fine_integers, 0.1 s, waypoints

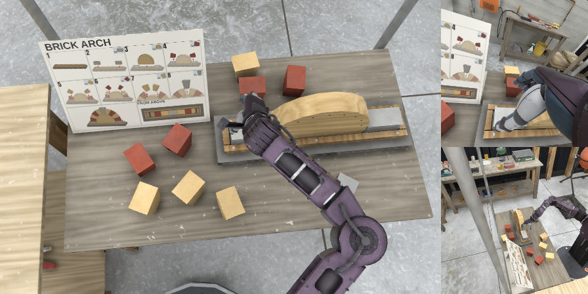R 578 -343 985, 23 29 -93, 78 -62 0, 76, tips 13 -5 104, 18 83 105, 3 84 105, -11 84 103, -23 82 89. Base. Camera 232 -173 1873, 30 -11 -95, -34 -94 0
57810,-34332,98458,-26437,-12816,-5055,7611,1276,-519,10395,1768,8334,10537,294,8370,10510,-1101,8364,10254,-2284,8209,8881,0,0,0

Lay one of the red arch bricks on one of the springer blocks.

57738,-34306,98507,-26433,-12804,-5064,7635,1274,-590,10426,1770,8330,10539,294,8416,10477,-1097,8383,10251,-2328,8418,8775,-3683,5871,-23
